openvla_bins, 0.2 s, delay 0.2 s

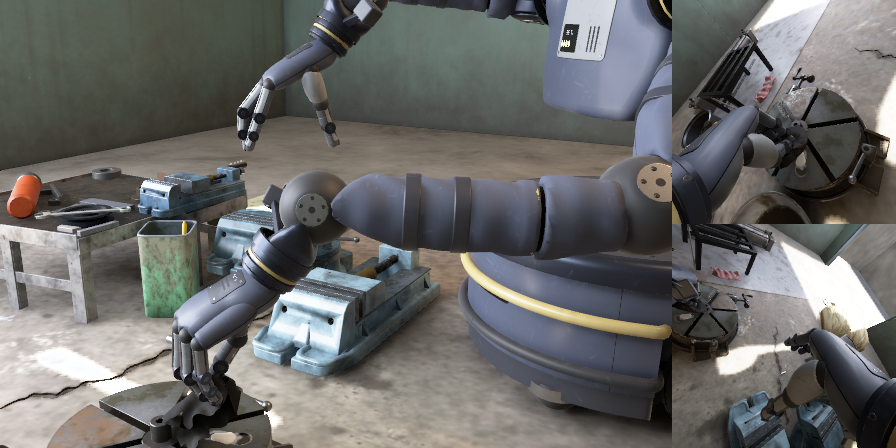R -62 -116 937, 0 96 29, -98 6 -20, 96, tips 15 -12 123, 21 106 124, 4 106 125, -13 107 122, -28 104 102. L -129 166 723, -3 92 39, 95 -9 29, 0, tips 18 -51 120, 24 -57 126, 4 -50 123, -12 -50 122, -27 -51 110. Camera 553, 0 -96 -29

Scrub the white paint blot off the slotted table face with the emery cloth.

128 128 128 128 128 128 255 128 128 128 128 128 128 128 128 128 128 128 128 128 128 128 128 128 128 128 128 128 0 128 128 128 128 128 128 128 128 128 128 128 128 128 128 128
